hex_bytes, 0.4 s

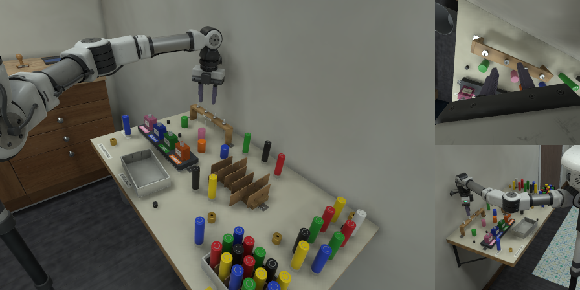R -13 395 887, 0 100 0, 97 0 -24, 40. Base. Camera 521, 4 56 83, 100 -7 0

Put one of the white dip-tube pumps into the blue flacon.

7FC7F294D800800800B3A800800800
